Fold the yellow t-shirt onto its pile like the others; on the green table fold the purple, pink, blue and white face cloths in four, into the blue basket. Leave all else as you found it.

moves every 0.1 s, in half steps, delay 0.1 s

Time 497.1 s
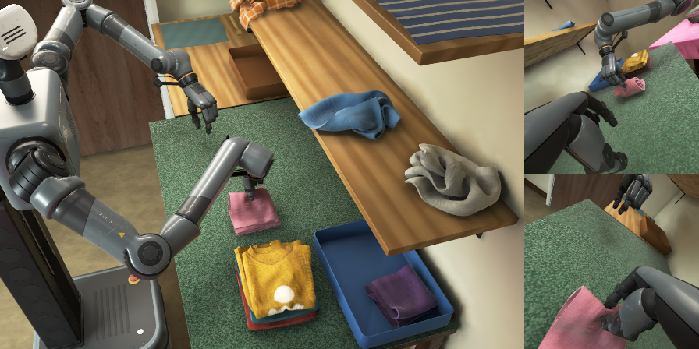C543 R488749499501600492491508599000t516534624i524555625m506545564r486543556e433713416 L450734563510597479427521565027t517483624i526424625m506456575r487460566e352662622

R503456482506508500500
R504458484506512500500
R505464487506516500500
R506468490506520500500
R506470491504520500500
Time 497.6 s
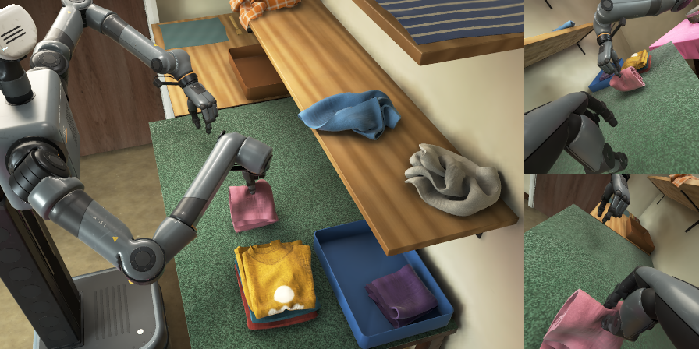C543 R489738494501600498502502600000t515534624i524555625m506545564r486543556e432711411 L450734563510597479427521566027t517483624i526424625m506456575r487460566e352662622

R505470493505520498500
R507472494507520499500
R507474494506520500500
R506476496506520500500
R506478496505520498500
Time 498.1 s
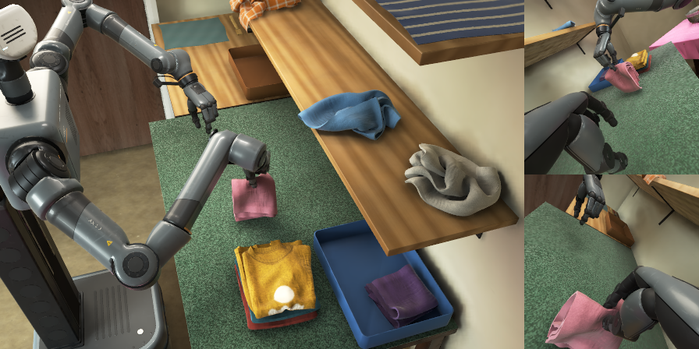C543 R491730493502600503522497598000t514535623i524555625m506545564r486543556e429710407 L450734563510597479427521566027t517483624i526424625m506456575r487460566e352662622

R506480496505520498500
R507482494507520499500
R507484494505520498500
R506488496505520498500
R507488499503520497500
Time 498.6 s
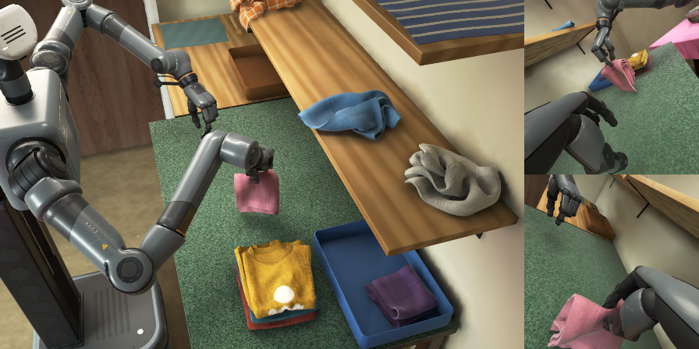C543 R493725492504600508540491591000t513535623i524555625m506545564r486543556e427710404 L450734563510597479427521566027t517483624i526424625m506456575r487460566e352662622

R508488497502520494500
R506488496504520495500
R506490496504520495500
R508490497502520494500t506517495
R507490499502522494500
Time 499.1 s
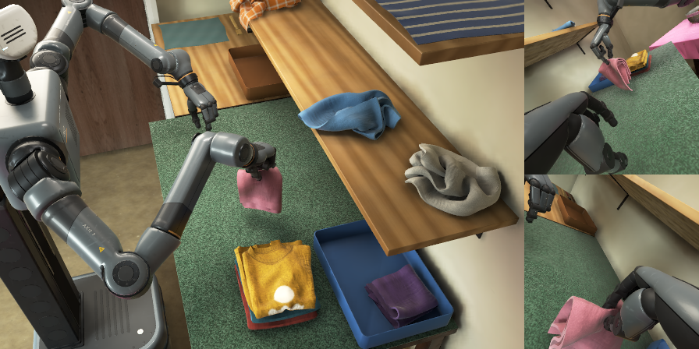C543 R495722491510599509557486581000t512535623i524555625m506545564r486543556e425711402 L450734563510597479427521566027t517483624i526424625m506456575r487460566e352662622

R507490499504520495500
R507492499504520495500
R507492499502520494500
R507492499502520494500
R508494497502520494500
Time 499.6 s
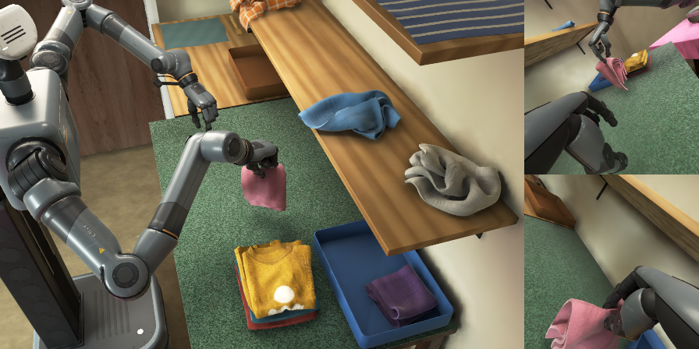C543 R497719490517598510571481568000t512536623i524554625m506545564r486543556e424712402 L450734563510597480427521566027t517483624i526424625m506456575r487460566e352662622

R508494497504520495500
R509494499504520495500
R509494499502520494500
R508494497502522494500
R506494496504520495500
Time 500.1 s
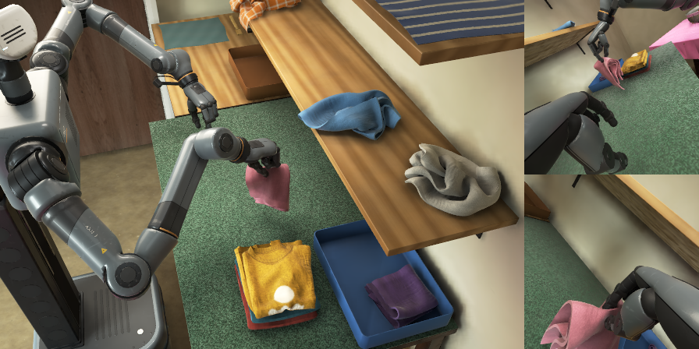C543 R500718490524597508581476553000t511536623i524554625m506545564r486543556e424715404 L450734563510597480427521566027t517483624i526424625m506456575r487460566e352662622

R508496497504520495500
R509498495506520496500
R509496495508520497500
R507496494508518497500
R507498494509518495500
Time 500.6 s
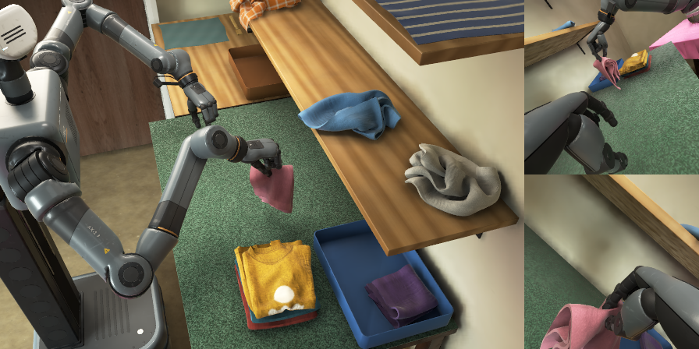C543 R502717488529595509589470535000t510537623i524554625m506545564r486543556e424718407 L450734563510597479427521565027t517483624i526424625m506456575r487460566e352662622

R507498492509520495500
R507498492509520495500
R507498492509518495500
R507498492508518497500
R507498492508518497500
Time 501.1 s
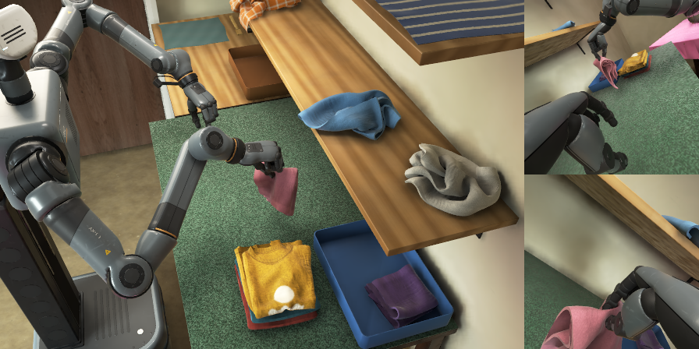C543 R505716486535593511592464516000t510537623i524554625m506545564r486543556e422721409 L450734563510597479427521565027t517483624i526424625m506456575r487460566e352662622

R507498492506516496500
R507498492506514496500
R507498494506512496500
R504500495505512498500
R504500495505512498500
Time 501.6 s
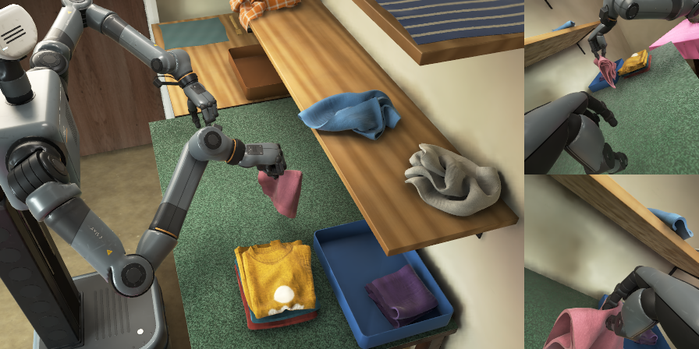C543 R507716484539591512592460501000t510537622i524554625m506545564r486543556e422724411 L450734563510597479427521565027t517483624i526424625m506456575r487460566e352662622

R504500495505510498500
R503500497503508499500
R503500497503506499500
R502500496503504499500
R501498498503504499500
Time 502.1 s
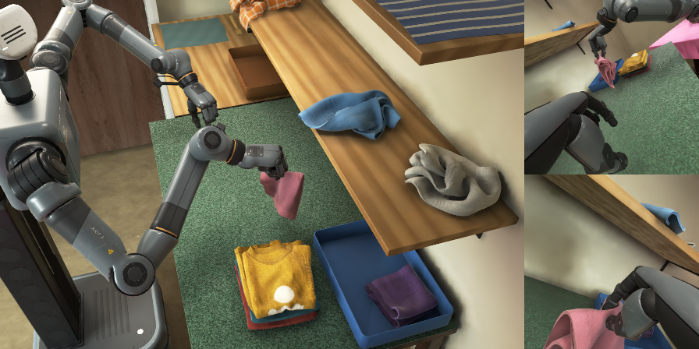C543 R508716483541590512591459492000t509537622i524554625m506545564r486543556e422725413 L450734563510597479427521565027t517483624i526424625m506456575r487460566e352662622

R500498500501502498500
R500500500i499483493
hold
hold
hold
hold
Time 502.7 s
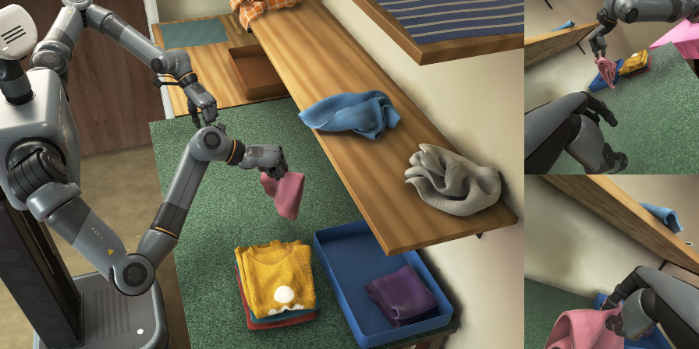C543 R508716483542590512591459491000t509537623i524553625m506545564r486543556e422725413 L450734563510597479427521565027t517483624i526424625m506456575r487460566e352662622

Ri499483492 B508500500
B523500500
B538500500
B546500500
B548500500
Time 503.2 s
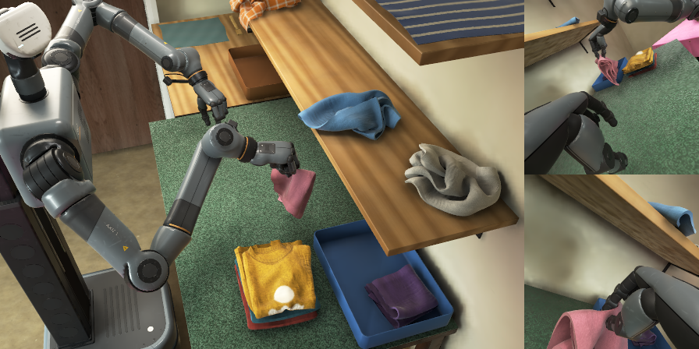C543 R519715486543590512590458491000t509537623i524553625m506545564r486543556e430725415 L461734566510597480427521565027t517483624i526424625m506456575r487460566e361662624

B543500500
Rt509516495 B531500501
B515500501
hold
hold
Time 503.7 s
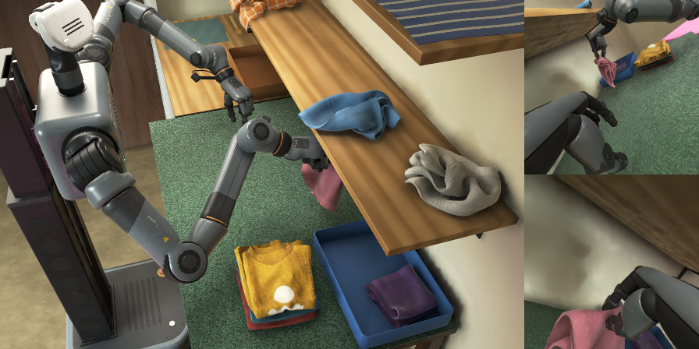C543 R536716491542590511591459491000t509537623i524553625m506545564r486543556e449725421 L478735571509597479427521565027t517483624i526424625m506456575r487460566e379662630

hold
hold
hold
hold
hold
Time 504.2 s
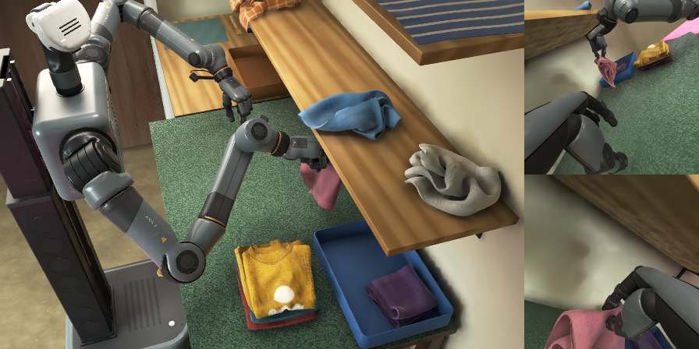C543 R536716491542590512591459491000t509537623i524553625m506545564r486543556e449725421 L477734571510597479427521565027t517483624i526424625m506456575r487460566e379662630

hold
hold
hold
hold
hold
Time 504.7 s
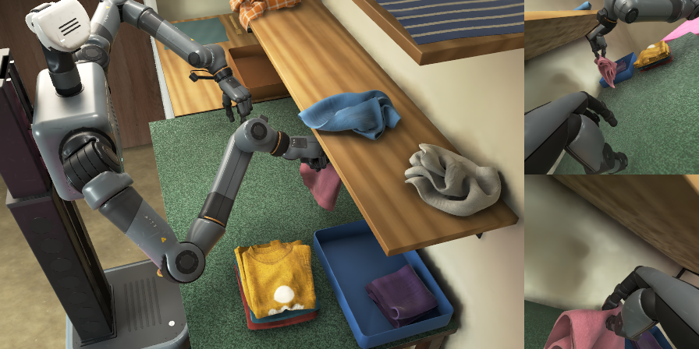C543 R535716491542590512591459491000t509537623i524553625m506545564r486543556e449725421 L477734571510597479427521565027t517483624i526424625m506456575r487460566e379662630

hold
hold
hold
hold
hold
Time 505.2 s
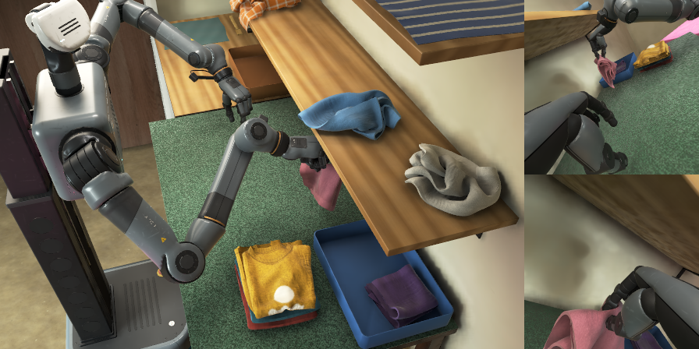C543 R535716491542590512591459491000t509537623i524553625m506545564r486543556e449725421 L477734571510597479427521565027t517483624i526424625m506456575r487460566e379662630

hold
hold
hold
hold
hold
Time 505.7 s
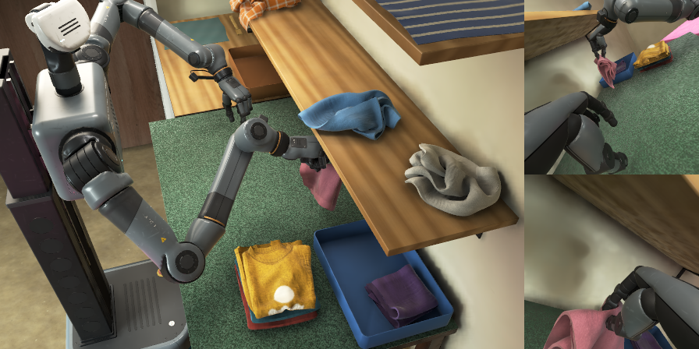C543 R535716491542590512591459491000t509537623i524553625m506545564r486543556e449725421 L477734571510597479427521565027t517483624i526424625m506456575r487460566e379662630

hold
hold
hold
hold
hold
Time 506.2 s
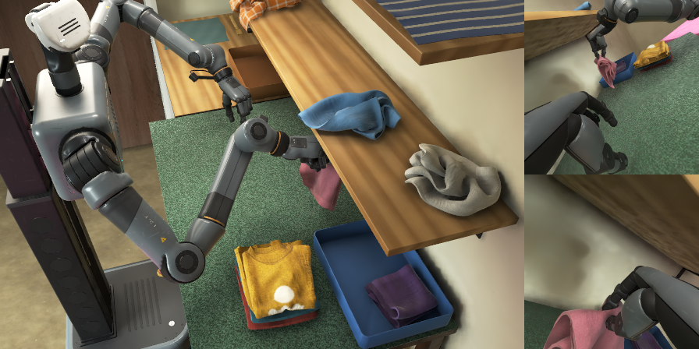C543 R535716491542590512591459491000t509537623i524553625m506545564r486543556e449725421 L477734571510597479427521565027t517483624i526424625m506456575r487460566e379662630

hold
hold
hold
hold
hold
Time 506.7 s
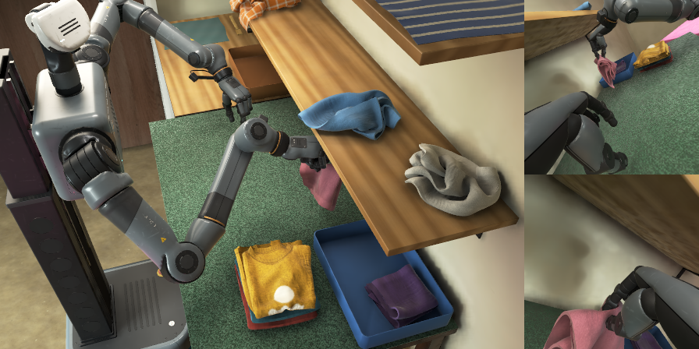C543 R535716491542590512591459491000t509537623i524553625m506545564r486543556e449725421 L477734571510597479427521565027t517483624i526424625m506456575r487460566e379662630

hold
hold
hold
hold
hold
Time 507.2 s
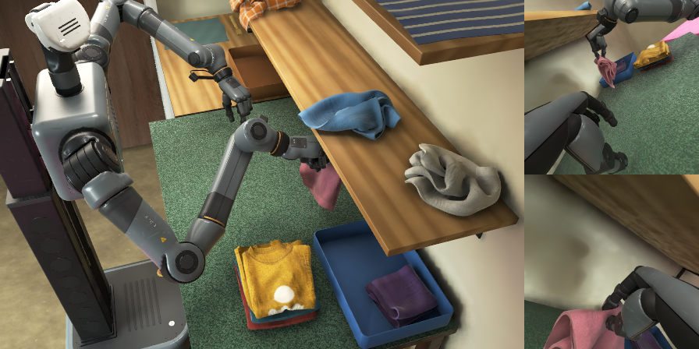C543 R535716491542590512591459491000t509537623i524553625m506545564r486543556e449725421 L477734571510597479427521565027t517483624i526424625m506456575r487460566e379662630

hold
hold
hold
R500498496501500498500
R500496489502500496500
R499494482502500494500
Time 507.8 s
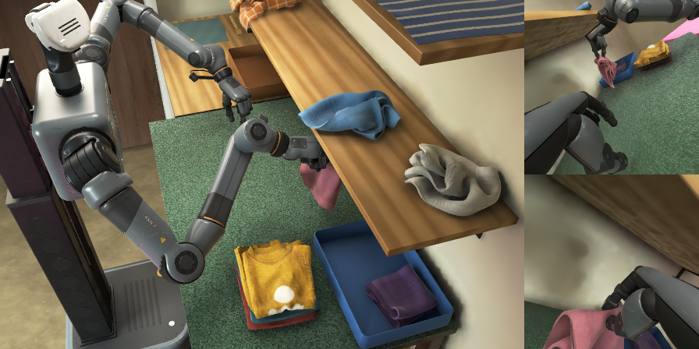C543 R535716491543589512590458491000t509537623i524553625m506545564r486543556e449725421 L477734571510597479427521565027t517483624i526424625m506456575r487460566e379662630

R499492476502500494500
R501488470504500491500
R502488468505500489500
R502488462503502488500
R503490460503502488500
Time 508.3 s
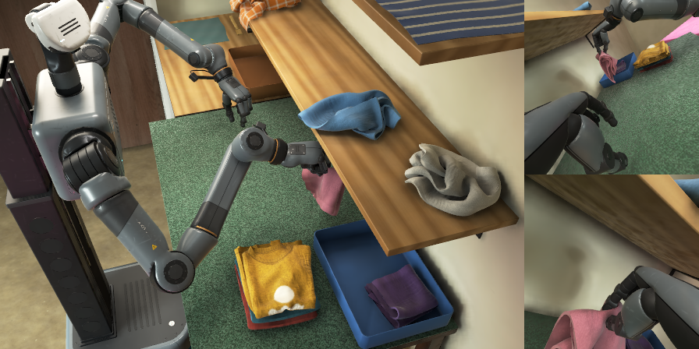C543 R536713483550585514587451490000t509537622i524553625m506545564r486543556e444726415 L477734571510597479427521565027t517483624i526424625m506456575r487460566e379662630

R506492459505500489500
R509496456504500491500
R511498457503500493500e475494472
R512500460
R512500460
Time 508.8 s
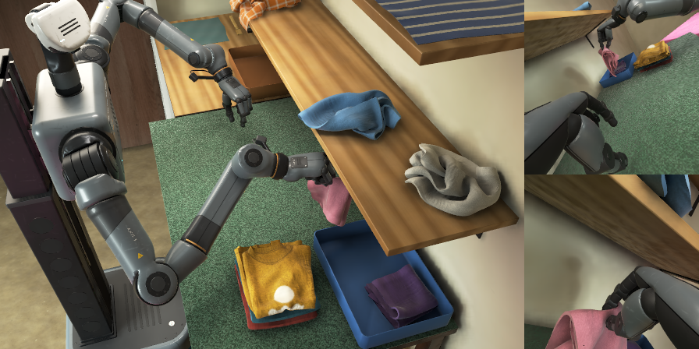C543 R538711471557581516582444488000t509537622i524553625m506545564r486543556e436726408 L477734571510597479427521565027t517483624i526424625m506456575r487460566e379662630

R510498459
R510498459
R512500460
R512498460501500498500
R510500459
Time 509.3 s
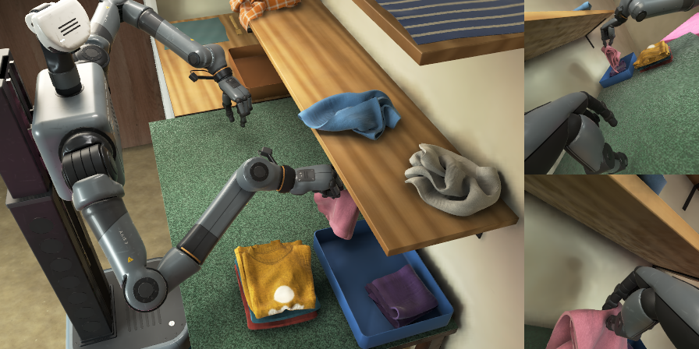C543 R541711460557581517582444488000t509537622i524553625m506545564r486543556e432724403 L477734571510597479427521565027t517483624i526424625m506456575r487460566e379662630

R510500459e486488481
R512500460e488486482
R515504463498502504500e497482486
R518512466496502509500e505478487
R519518473497500514500e511478489
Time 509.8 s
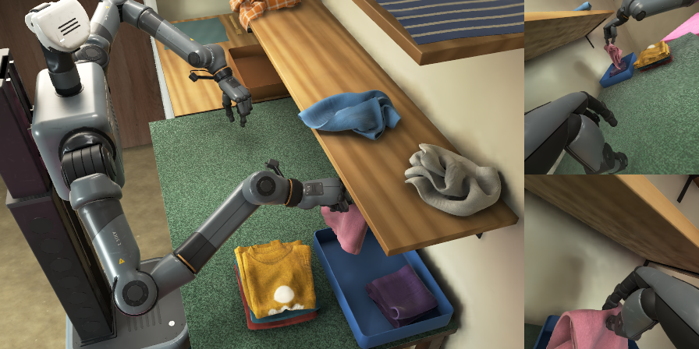C543 R545712449555582516583446488000t509537622i524553625m506545564r486543556e428721398 L477734571510597480427521565027t517483624i526424625m506456575r487460566e379662630

R516522483497500514500
R509524493495500513500
R507524499495500511500
R506522502498500510500
R504520502498500510500
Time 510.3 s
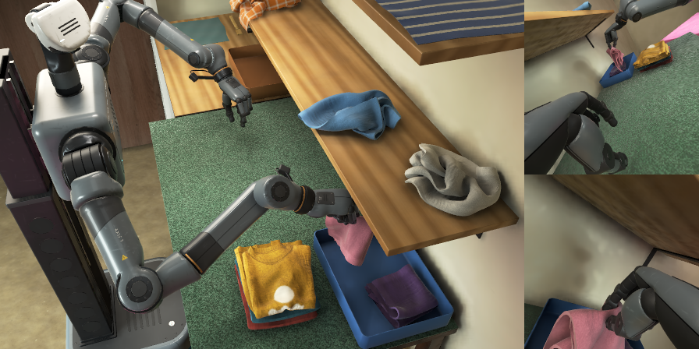C543 R548719446545588513589456490000t509537623i524553625m506545564r486543556e432716397 L477734571510597480427521565027t517483624i526424625m506456575r487460566e379662630

R502514501497500507500
R499510502498500504500
R499506502499500502500
R500502500
hold
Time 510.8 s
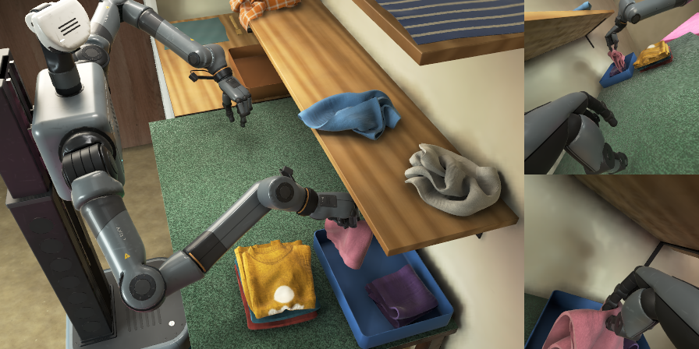C543 R548722446541591511591460491000t509537623i524553625m506545564r486543556e433716397 L477734571510597480427521565027t517483624i526424625m506456575r487460566e379662630

hold
hold
hold
hold
hold
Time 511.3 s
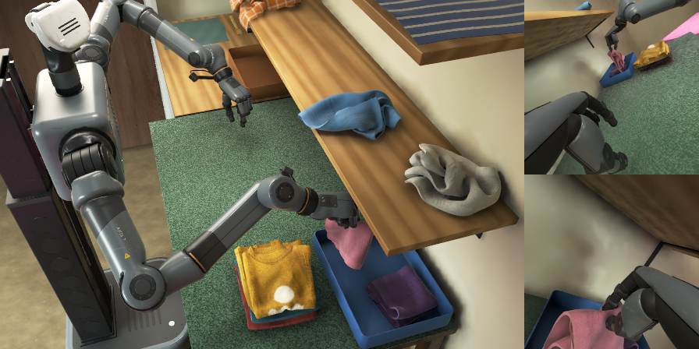C543 R548722446541591511591460491000t509537623i524553625m506545564r486543556e433716397 L477734571510597480427521565027t517483624i526424625m506456575r487460566e379662630

hold
hold
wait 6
R502506501
R504516502499500502500
R506526502500502504500
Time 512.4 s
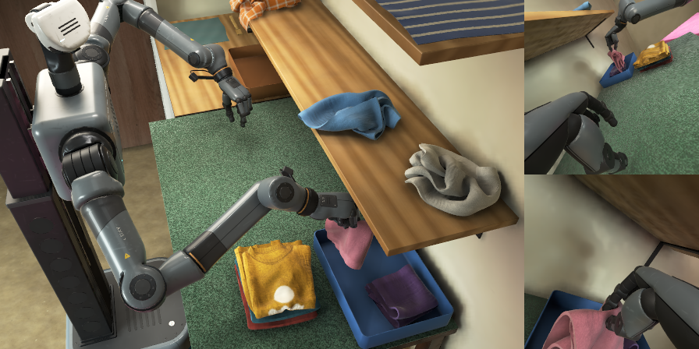C543 R549722446541591511591460491000t509537623i524553625m506545564r486543556e433716397 L477734571510597480427521565027t517483624i526424625m506456575r487460566e379662630

R509534504500502504500
R516540504500502504500i499483493
R521540506500502506500
R527538509498502506500
R530536510498502504500
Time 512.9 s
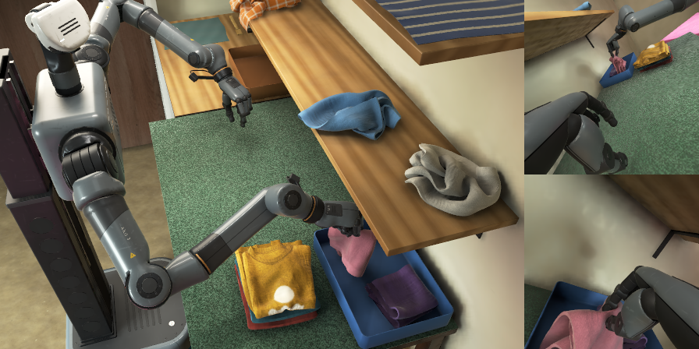C543 R552732447536593511593465489000t509536623i524552625m506545564r486543556e436719401 L477734571510597480427521565027t517483624i526424625m506456575r487460566e379662630

R534532512498502504500
R536530512500500506500
R536530512500500506500
R537530511498502506500
R537530511498502506500
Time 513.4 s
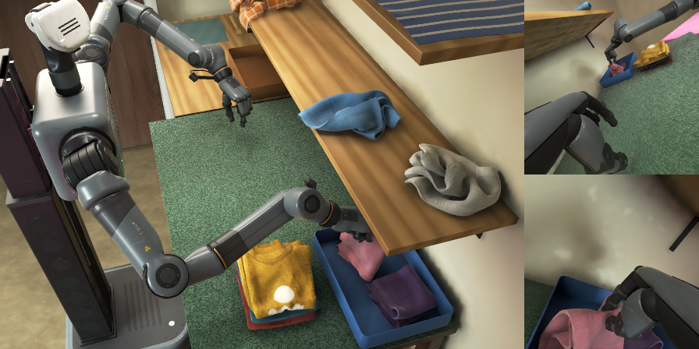C543 R561742450531594509595470489000t509536623i524552625m506545564r486543556e444720409 L477734571510597480427521565027t517483624i526424625m506456575r487460566e379662630

R538528513498500506500
R538528513498500504500
R536528512498500504500
R535524510498500506500
R531520508498500506500
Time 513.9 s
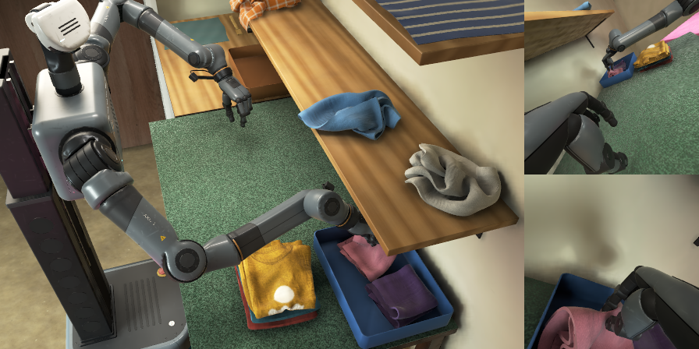C543 R572750453526596508596475489000t509536623i524552625m506545564r486543556e452720418 L477734571510597480427521565027t517483624i526424625m506456575r487460566e379662630

R523516507
R516510504499500502500
R507504503
R502500501
hold
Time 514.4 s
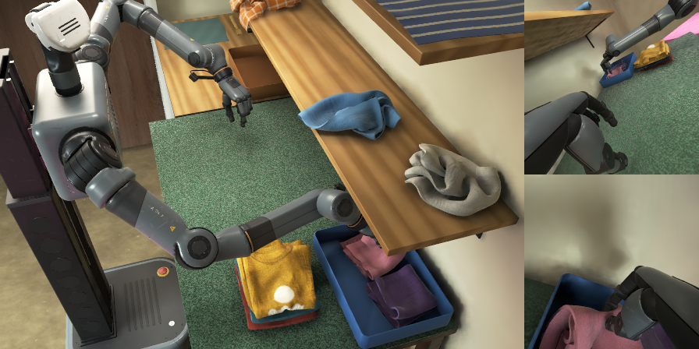C543 R577754455523597507597478489000t509536623i524551625m506545564r486543556e458718425 L477734571510597480427521565027t517483624i526424625m506456575r487460566e379662630

hold
R506500502
R512498503
R515498506
R513500505
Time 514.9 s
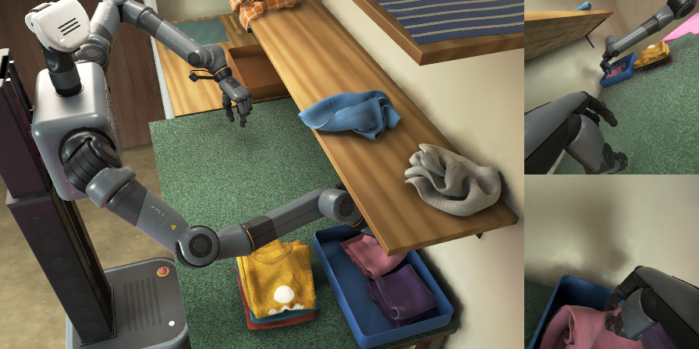C543 R579754455523597507597478489000t509536623i524551625m506545564r486543556e459717426 L477734571510597480427521565027t517483624i526424625m506456575r487460566e379662630

R507498503
hold
hold
hold
R502498501t509515496i499487494m500500501r500500501
R504498502t508505498i500499498m500499505r500499505
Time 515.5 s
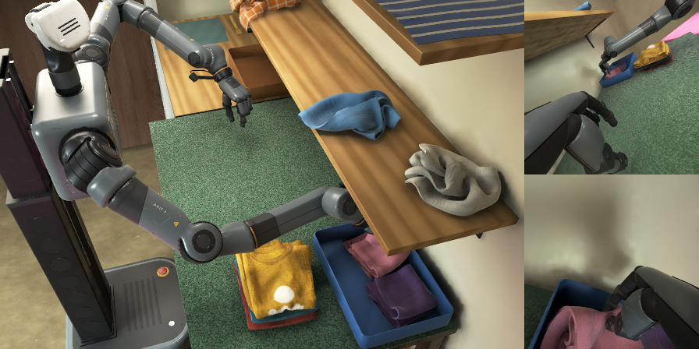C543 R580754456523597507597478489000t509536623i524551625m506545564r486543556e460716428 L477734571510597480427521565027t517483624i526424625m506456575r487460566e379662630

R506498502t508493500i501512500m500499509r500497507
R506498500t508488501i502516500m500501507r500499505
R506496502t506488501i501516500m500500506r500500506
R504494502m500500504r500500504
R504490502t500498500i500503500e504490495
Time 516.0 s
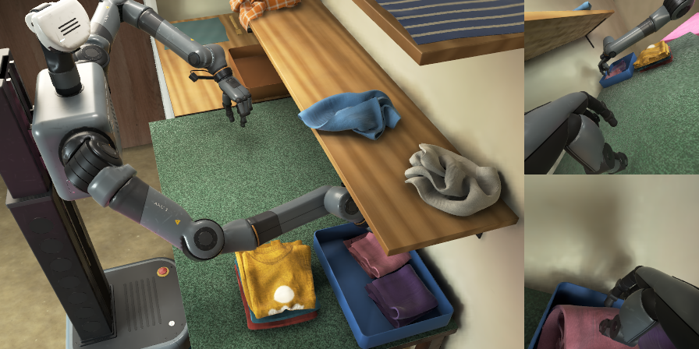C543 R582753456523597507597478489013t517526624i525567625m506544572r487541563e461716429 L477734571510597480427521565027t517483624i526424625m506456575r487460566e379662630

R504484500i500499500
R504480500
R502478501
R496472500501500498500
R488468497502500496500
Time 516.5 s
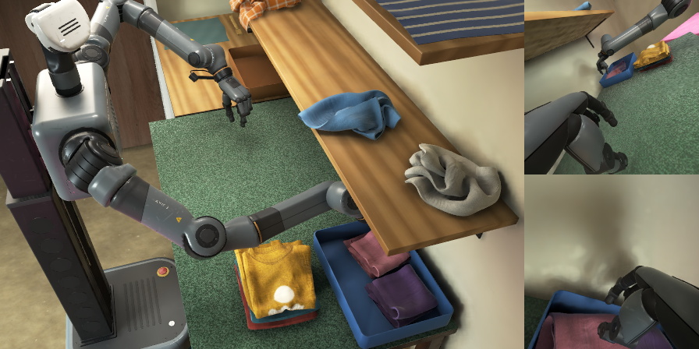C543 R583749457523597507597478489017t517524624i526569625m506544575r487541566e462713429 L477734571510597480427521565027t517483624i526424625m506456575r487460566e379662630

R485468494502500496500
R483466493502500496500
R469470492500498494500
R454472490500498494500
R447474487502498494500
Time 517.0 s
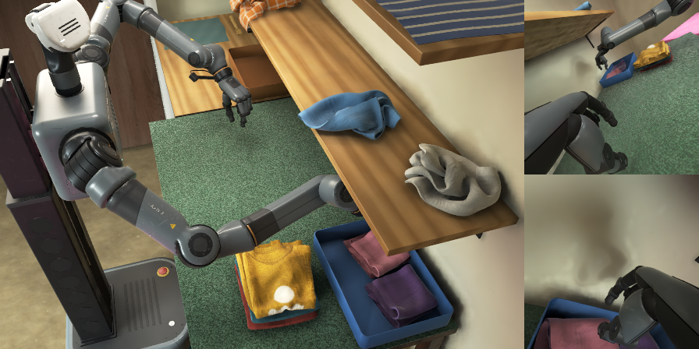C543 R578740456528596508596473489016t517524624i526569625m506544575r487541566e458714422 L477734571510597479427521565027t517483624i526424625m506456575r487460566e379662630

R447472487502496494500
R449474488500496496500
R453476489500498496500
R471486492
R490496498
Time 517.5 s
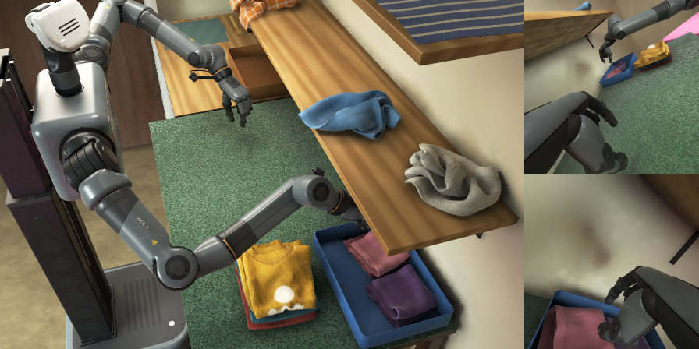C543 R564732452533594509594468491016t517524624i526569625m506544575r487541566e448717409 L477734571510597479427521565027t517483624i526424625m506456575r487460566e379662630

hold
hold
R489498495500498500500
R475494492501496498500
R459490490499496497500e468494467
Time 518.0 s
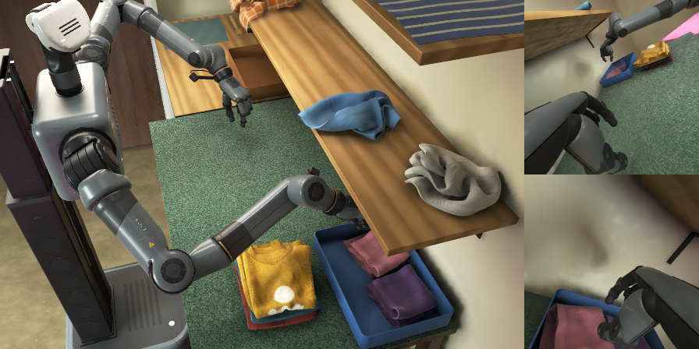C543 R562732452533594509594468492016t517524624i526569625m506544575r487541566e446717408 L477734571510597479427521565027t517483624i526424625m506456575r487460566e379662630

R447488487497494497500
R436482483497492497500
R428474481497492497500
R426468481497492497500
R427466483497490497500
